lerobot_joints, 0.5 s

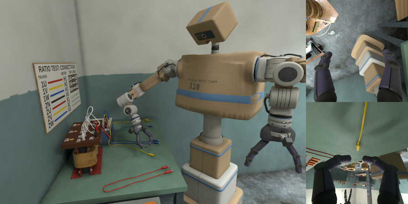R joints 28 55 -43 104 -74 -3 -70, 280 -247 56, -7 53 -84, -99 -16 -2, 25, tips 0 -21 130, 0 20 130. L joints 101 61 -103 142 -84 1 -71, 251 331 182, 0 0 -100, 47 -88 0, 126, tips 0 75 146, 0 -74 147. Torso joints 532. Base. Camera 880 400 531, -69 -69 -23, -70 71 -3
{"right_j1.pos": 28.1, "right_j2.pos": 54.9, "right_j3.pos": -42.5, "right_j4.pos": 104.4, "right_j5.pos": -74.1, "right_j6.pos": -2.6, "right_j7.pos": -69.6, "right_grip.pos": 20, "right_thumb_x.pos": 0.0, "right_thumb_y.pos": -21.4, "right_thumb_z.pos": 129.7, "right_index_x.pos": 0.0, "right_index_y.pos": 20.1, "right_index_z.pos": 130.4, "left_j1.pos": 101.2, "left_j2.pos": 60.6, "left_j3.pos": -102.5, "left_j4.pos": 141.8, "left_j5.pos": -83.9, "left_j6.pos": 0.5, "left_j7.pos": -71.1, "left_grip.pos": 100, "left_thumb_x.pos": 0.0, "left_thumb_y.pos": 74.6, "left_thumb_z.pos": 146.0, "left_index_x.pos": 0.0, "left_index_y.pos": -74.1, "left_index_z.pos": 146.5, "t1.pos": 532.4, "forward.pos": 0.0, "left.pos": 0.0, "turn_left.pos": 0.0}

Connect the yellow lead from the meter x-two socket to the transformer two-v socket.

{"right_j1.pos": 31.0, "right_j2.pos": 55.1, "right_j3.pos": -47.3, "right_j4.pos": 103.9, "right_j5.pos": -72.2, "right_j6.pos": -1.4, "right_j7.pos": -68.3, "right_grip.pos": 20, "right_thumb_x.pos": 0.0, "right_thumb_y.pos": -21.4, "right_thumb_z.pos": 129.7, "right_index_x.pos": 0.0, "right_index_y.pos": 20.1, "right_index_z.pos": 130.5, "left_j1.pos": 101.3, "left_j2.pos": 60.6, "left_j3.pos": -102.4, "left_j4.pos": 141.9, "left_j5.pos": -84.0, "left_j6.pos": 0.7, "left_j7.pos": -71.1, "left_grip.pos": 100, "left_thumb_x.pos": 0.0, "left_thumb_y.pos": 74.6, "left_thumb_z.pos": 146.0, "left_index_x.pos": 0.0, "left_index_y.pos": -74.1, "left_index_z.pos": 146.5, "t1.pos": 531.6, "forward.pos": 0.1, "left.pos": -0.1, "turn_left.pos": 0.0}
